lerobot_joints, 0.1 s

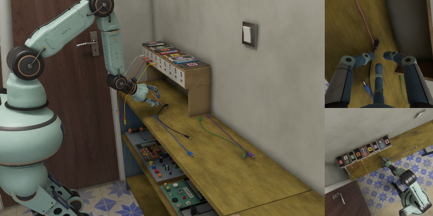R joints -7 47 124 -3 -53 59, 547 87 821, 80 15 -57, 44 -80 41, 24, tips 0 -20 147, 18 10 147, -18 10 147. Torso joints 277. Base. Camera -126 -1476 1460, 38 85 -37, 90 -43 -5
{"j1.pos": -7.3, "j2.pos": 46.6, "j3.pos": 124.1, "j4.pos": -2.8, "j5.pos": -53.3, "j6.pos": 59.1, "grip.pos": 17, "thumb_x.pos": 0.0, "thumb_y.pos": -20.1, "thumb_z.pos": 146.8, "index_x.pos": 17.7, "index_y.pos": 10.1, "index_z.pos": 146.7, "middle_x.pos": -17.7, "middle_y.pos": 10.0, "middle_z.pos": 146.5, "t1.pos": 276.8, "forward.pos": 0.0, "left.pos": 0.0, "turn_left.pos": 0.0}

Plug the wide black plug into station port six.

{"j1.pos": -7.0, "j2.pos": 47.4, "j3.pos": 124.4, "j4.pos": -3.4, "j5.pos": -55.5, "j6.pos": 58.8, "grip.pos": 18, "thumb_x.pos": 0.0, "thumb_y.pos": -20.3, "thumb_z.pos": 146.8, "index_x.pos": 18.2, "index_y.pos": 10.2, "index_z.pos": 147.2, "middle_x.pos": -18.2, "middle_y.pos": 10.3, "middle_z.pos": 147.1, "t1.pos": 276.8, "forward.pos": 0.0, "left.pos": 0.1, "turn_left.pos": 0.0}
